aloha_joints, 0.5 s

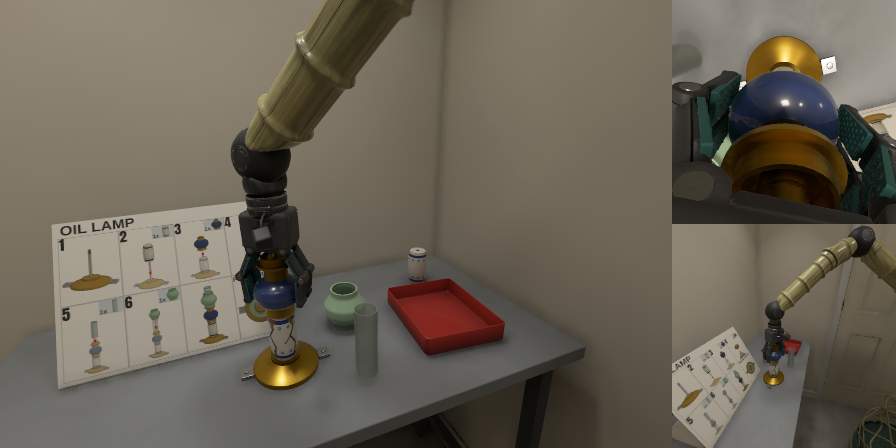R joints 127 -1 25 83 -26 -49 70, 839 -3 153, 1 -1 -100, 59 81 0, 81. Torso joints 560. Base. Camera 352 82 422, 88 -36 -30, -39 -92 -5
[2.216, -0.013, 0.429, 1.451, -0.457, -0.854, 1.219, 0.72, 0.560, 0.000, 0.000, 0.000]

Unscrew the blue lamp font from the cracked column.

[2.133, 0.126, 0.628, 1.447, -0.745, -0.953, 0.328, 0.67, 0.560, 0.000, 0.000, 0.000]
